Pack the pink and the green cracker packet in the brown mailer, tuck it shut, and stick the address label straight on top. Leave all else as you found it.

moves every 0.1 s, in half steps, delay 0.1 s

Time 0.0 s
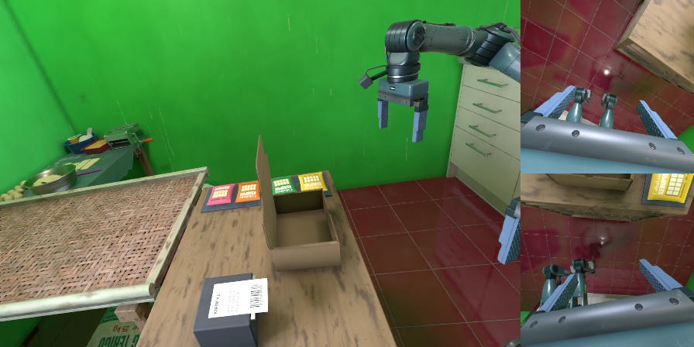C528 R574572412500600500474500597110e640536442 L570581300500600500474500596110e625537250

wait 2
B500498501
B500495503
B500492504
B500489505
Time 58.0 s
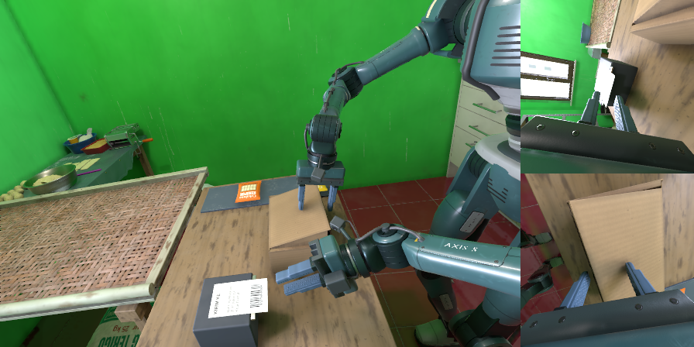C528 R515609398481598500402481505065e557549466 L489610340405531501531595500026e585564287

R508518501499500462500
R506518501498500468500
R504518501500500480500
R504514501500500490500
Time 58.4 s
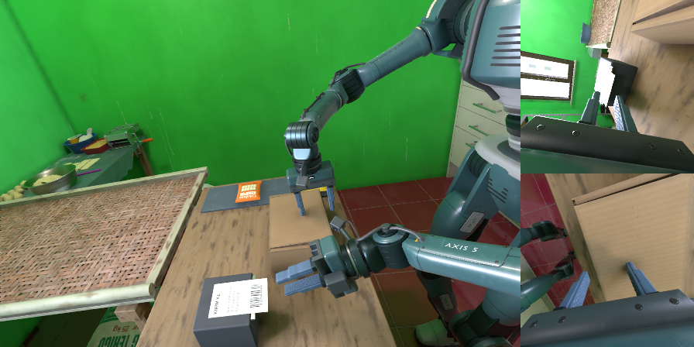C528 R517612398508600499400508505066e556549459 L489610340405531501531595500026e586564287

hold
R502506500
hold
hold
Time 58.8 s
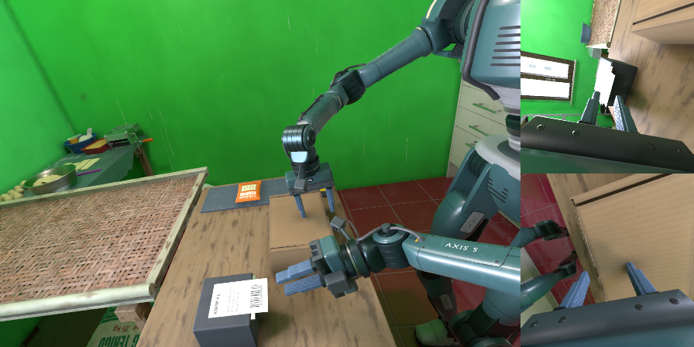C528 R517613398512599499401512505066e556550457 L489610340405531501531595500026e586564287

R502502502 L498502500500500500494
R502498502 L487508498
R502492500 L475516496498500500491
R500486500 L467518496
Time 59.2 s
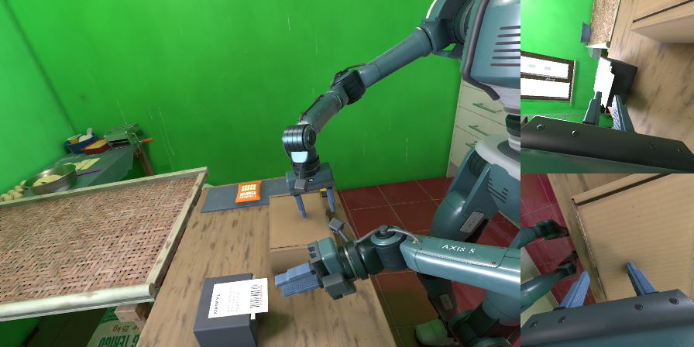C528 R517613398512599499401512505066e556550457 L487611339405531501531595500016e585564287

R498482500 L465516498500500498500
R498480500 L465508500
R500480500 L469502499
R500480500 L484498499
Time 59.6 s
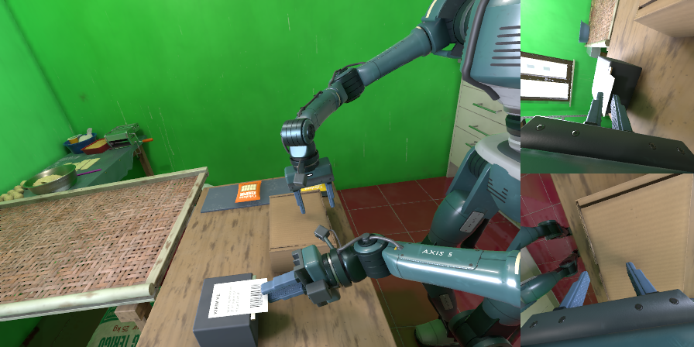C528 R517609398512599499401512505066e555548458 L480614339405531501531595499016e582565291

R500482500 L496494501500500500484
R500484500 L500492500
R500488502 L500494498
hold
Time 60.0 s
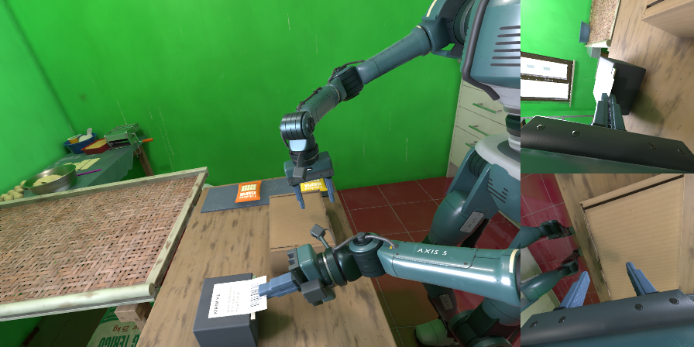C528 R517606397512599499401512505066e555547458 L478613339405531501531595499002e581565292

hold
L500502500
hold
R498500500500502500460 L502500500
R495500505500512502460 L504484499
